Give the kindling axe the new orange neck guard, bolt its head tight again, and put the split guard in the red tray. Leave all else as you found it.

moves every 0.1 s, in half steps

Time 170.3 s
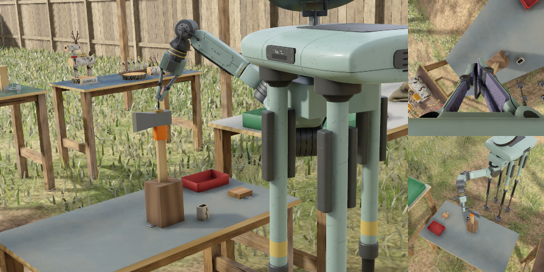C513 R458583757458591507591542500005e552578722

R493500496498484499500
R495500497496488499500
R498500499496494499500
R500500500496498499500
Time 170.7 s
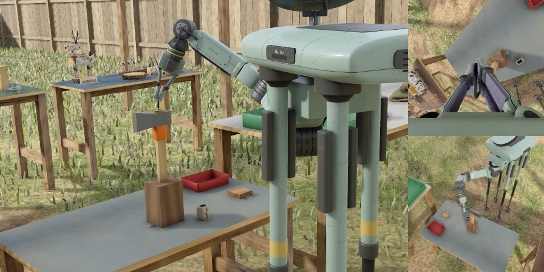C513 R457583757458591502591542506005e550577722

R500498500496498499500
R500496500496500499500
R500494500496500499500
R502490499498500501500
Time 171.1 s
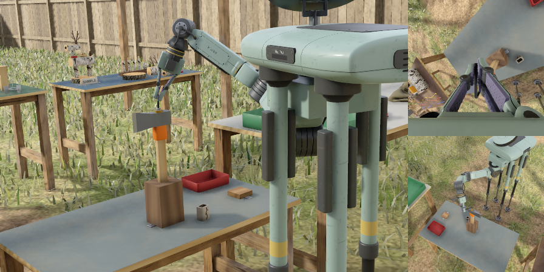C513 R457582757459591499591541506005e548577722

R501488498502500501500
R501490498506500500500
R499492498506500500500
hold
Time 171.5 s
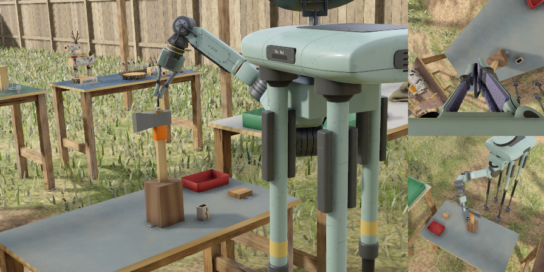C513 R457580756459591501591541507005e549576721

hold
hold
R500492500
R502482501502500499500
